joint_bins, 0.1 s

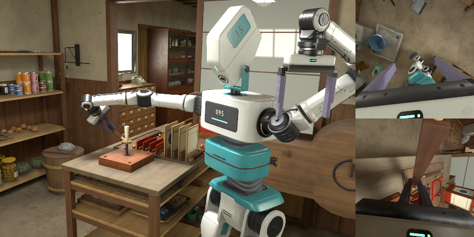R joints 94 56 -108 29 66 -109 40, 338 -729 138, -61 -33 -72, -71 -16 68, 19. L joints 37 143 -1 104 -33 115 -111, 179 400 431, 0 0 -100, 87 -50 0, 128. Torso joints 394. Base. Camera 970 945 604, -53 -82 -22, -84 54 3

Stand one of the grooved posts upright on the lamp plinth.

130 126 132 133 128 122 155 0 128 128 128 128 128 128 128 255 128 128 128 128
